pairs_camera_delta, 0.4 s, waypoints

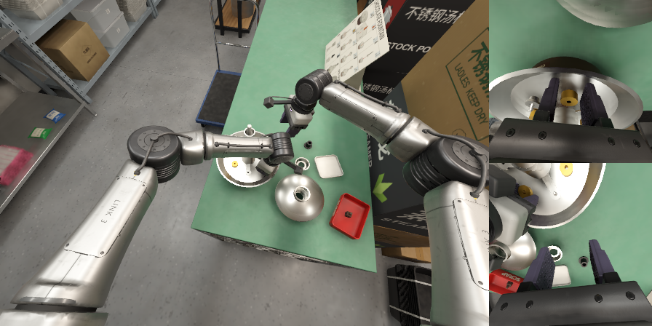R 152 -126 644, -19 45 88, -14 -89 42, 52. L 76 13 701, -16 33 93, -55 75 -36, 33. Base. Camera 716, 0 -43 -90

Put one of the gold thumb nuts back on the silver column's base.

L: position x=+0 y=+0 z=+0 rotation rx=+0.0 ry=+0.1 rz=+0.2 grip=-33 | base forward=+0 left=+0 turn_left=+0.0
